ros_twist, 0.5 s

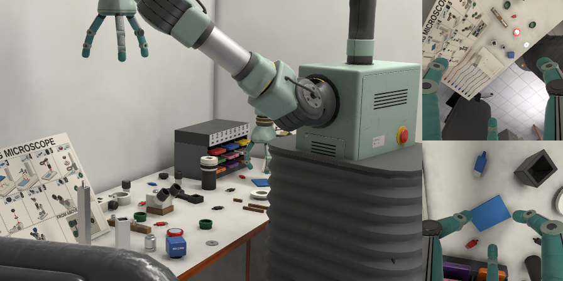R 610 -339 64, 0 0 -100, 5 100 0, 72, tips 0 -44 147, 38 22 147, -38 22 147. L 426 421 505, -1 0 -100, 0 -100 0, 142, tips 0 82 147, 71 -41 147, -71 -41 147. Base. Camera -872 1393 638, 69 -69 -21, -70 -71 2

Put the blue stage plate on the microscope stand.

right_twist: {linear: {x: -0.004, y: 0.001, z: -0.045}, angular: {x: 0.00, y: 0.00, z: -0.02}}
right_gripper: {position: 0.072}
right_thumb: {thumb_x: 0.000, thumb_y: 0.000, thumb_z: 0.000}
right_index: {index_x: 0.000, index_y: 0.000, index_z: 0.000}
right_middle: {middle_x: 0.000, middle_y: 0.000, middle_z: 0.000}
left_twist: {linear: {x: 0.000, y: 0.000, z: -0.001}, angular: {x: 0.00, y: 0.00, z: 0.00}}
left_gripper: {position: 0.142}
left_thumb: {thumb_x: 0.000, thumb_y: 0.000, thumb_z: 0.000}
left_index: {index_x: 0.000, index_y: 0.000, index_z: 0.000}
left_middle: {middle_x: 0.000, middle_y: 0.000, middle_z: 0.000}
cmd_vel: {linear: {x: 0.000, y: 0.000}, angular: {z: 0.000}}
